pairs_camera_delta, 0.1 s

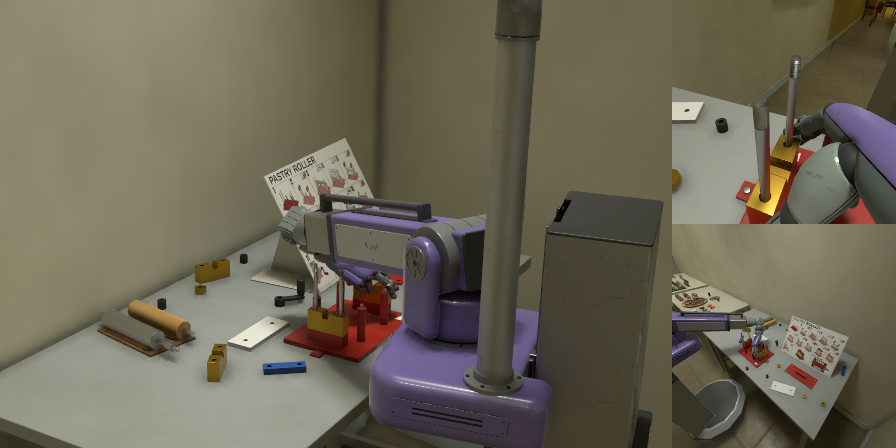R 77 135 2287, 26 62 74, 88 17 -45, 93, tips 16 -6 122, 24 103 119, 6 105 123, -8 29 70, -17 31 61. Base. Camera 1800, 1 -95 -32

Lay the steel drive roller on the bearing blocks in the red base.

position x=-4 y=-9 z=-11 thumb thumb_x=-1 thumb_y=+0 thumb_z=-1 index index_x=+0 index_y=+1 index_z=+0 middle middle_x=+0 middle_y=-2 middle_z=+0 ring ring_x=+0 ring_y=+1 ring_z=+3 little little_x=+0 little_y=+0 little_z=+3 | base forward=+0 left=+0 turn_left=+0.0
